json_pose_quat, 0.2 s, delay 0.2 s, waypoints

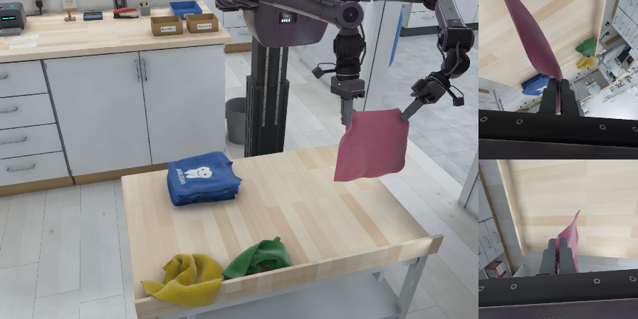R 588 -17 1097, 26 0 -97, -97 0 -26, 3. L 589 177 1081, 14 -74 -65, 82 -29 50, 6. Base. Camera 1559 -629 1713, -79 24 -56, 28 96 2
{"right": {"position": [0.588, -0.017, 1.097], "rotation": [0.093, -0.700, 0.702, -0.091], "gripper": 0.003}, "left": {"position": [0.589, 0.177, 1.081], "rotation": [0.393, 0.790, 0.450, -0.138], "gripper": 0.006}, "base": [0.000, 0.000, 0.000]}

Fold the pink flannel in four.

{"right": {"position": [0.588, -0.018, 1.098], "rotation": [0.094, -0.703, 0.699, -0.090], "gripper": 0.000}, "left": {"position": [0.589, 0.175, 1.081], "rotation": [0.393, 0.792, 0.446, -0.136], "gripper": 0.007}, "base": [-0.001, 0.001, 0.000]}
